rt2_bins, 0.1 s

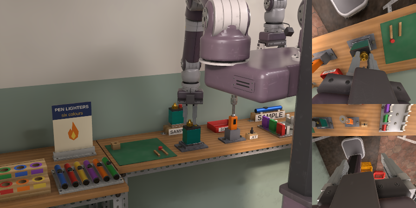R 293 -252 1126, 0 0 -100, 0 -100 0, 94. L 443 4 912, 0 0 -100, 61 80 0, 24. Base. Camera -730 900 1408, 81 -51 -28, -54 -84 0

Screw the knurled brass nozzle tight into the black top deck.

0 128 128 128 128 128 128 0 128 129 128 128 128 87 220 128 128 128
